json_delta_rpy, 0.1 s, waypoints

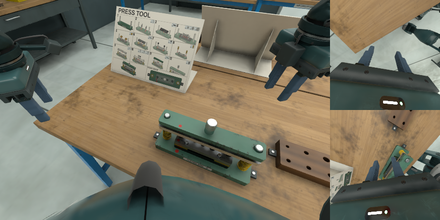R 368 -301 1081, 0 0 -100, -99 -16 0, 35. L 398 271 1042, 0 0 -100, -96 -28 0, 60. Base. Head -5 48. Camera 108 -7 1324, 67 -6 -74, -9 -100 0

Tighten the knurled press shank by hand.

{"done": true}
